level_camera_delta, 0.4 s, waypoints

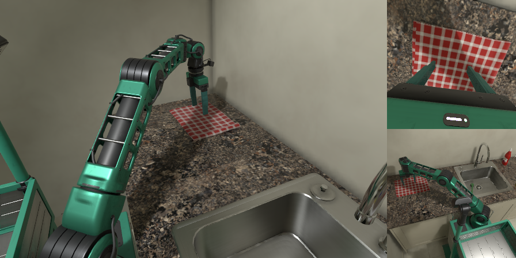R 6 481 1011, 5 100 3, 45 1 -89, 102. Camera 1444, -3 51 86, 100 5 0

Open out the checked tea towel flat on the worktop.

R458493609521506461449
